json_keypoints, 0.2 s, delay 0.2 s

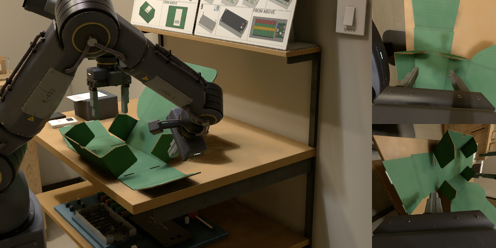R 468 -205 855, 10 72 -69, 7 69 72, 0. L 450 80 896, -5 0 -100, 100 1 -5, 78. Base. Camera -160 -1176 1287, 54 79 -30, 82 -57 -3
{"right": {"points": [455.4, -291.1, 938.0, 467.2, -212.0, 847.9, 468.6, -198.3, 862.4]}, "left": {"points": [455.7, 80.4, 1015.9, 498.5, 80.3, 893.6, 400.6, 79.7, 898.6]}, "base": [0.0, 0.0, 0.000]}

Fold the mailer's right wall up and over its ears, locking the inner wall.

{"right": {"points": [441.2, -373.2, 925.6, 455.9, -295.0, 835.2, 453.9, -280.9, 849.3]}, "left": {"points": [456.4, 118.2, 1015.6, 514.4, 118.4, 892.4, 385.6, 117.6, 899.2]}, "base": [0.1, 0.0, 0.000]}
